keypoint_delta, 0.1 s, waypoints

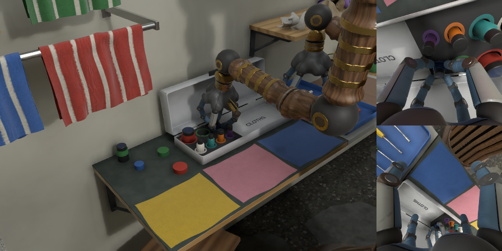R 391 590 1129, 0 100 0, -80 0 -61, 195, tips 0 -110 179, 109 0 179, 0 109 179, -109 0 179. L 73 702 1182, -13 96 27, -35 21 -91, 41, tips 0 30 178, 31 0 179, 0 -31 178, -31 0 179. Base. Camera 1541, -2 52 86, 100 5 0

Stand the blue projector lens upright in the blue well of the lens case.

R499500500 L500485500496502491504498509t500507501i505500500m500496500r495500500 B500500500
